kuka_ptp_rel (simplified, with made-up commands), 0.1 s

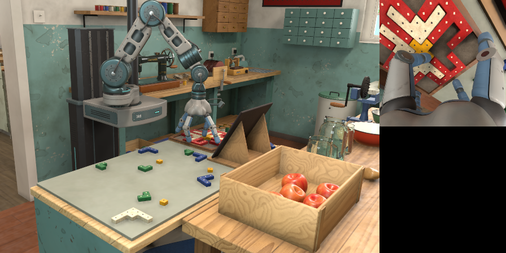R joints 50 -91 25 122 0 33 131, 415 90 46, 0 0 -100, 0 -100 0, 80, tips 0 -49 157, 105 0 152, 0 50 158, -105 0 152. Torso joints 591. Base. Camera 1306 -1052 507, -61 74 -28, 77 64 3

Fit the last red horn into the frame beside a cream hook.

PTP_REL {A1 0.24, A2 0.01, A3 -1.04, A4 0.27, A5 0.00, A6 0.76, A7 -0.25}
GRIP(75.5)
SET_thumb({thumb_x 0.0, thumb_y 5.6, thumb_z 0.5})
SET_index({index_x 19.1, index_y 0.0, index_z -14.1})
SET_middle({middle_x 0.0, middle_y -5.4, middle_z 0.0})
SET_ring({ring_x -19.1, ring_y 0.0, ring_z -14.1})
